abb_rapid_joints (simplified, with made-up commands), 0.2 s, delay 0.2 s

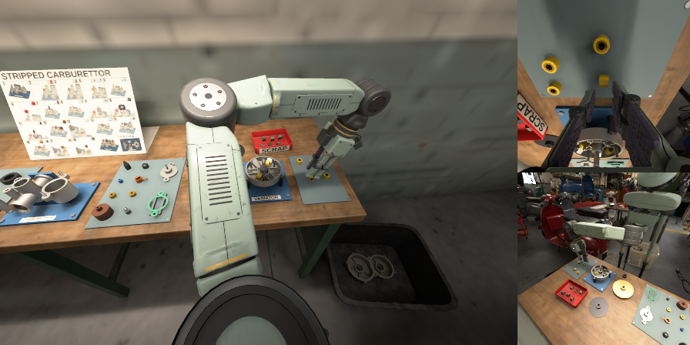R joints -15 112 92 98 71 104 8, 640 -219 57, 0 33 -94, -100 0 0, 24. Torso joints 553. Base. Head -5 46. Camera 236 -7 483, 69 -6 -72, -9 -100 0
MoveAbsJ [-15.1,112.4,92.0,98.5,70.8,103.9,7.9], v10, fine, tool0;
g_MoveTo 24.2;
Set_torso [553.2];
Set_base [0.0,0.0,0.0];
Set_head [-5.2,46.4];

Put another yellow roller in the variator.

MoveAbsJ [-15.4,111.6,92.8,99.5,71.7,102.9,7.6], v40, fine, tool0;
Set_base [0.1,0.0,0.0];
